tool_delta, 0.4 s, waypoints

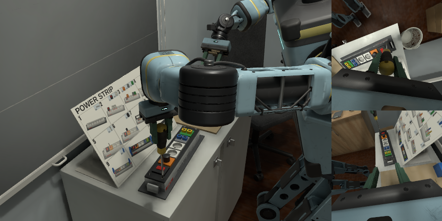R 160 503 1186, -37 62 -70, -89 0 46, 46. L -26 537 756, 0 100 -1, -88 -1 -47, 33. Base. Camera 753, -1 51 86, 100 2 0

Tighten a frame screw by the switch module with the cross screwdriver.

R500500500500498501500 L499499495500500432467 B500500500
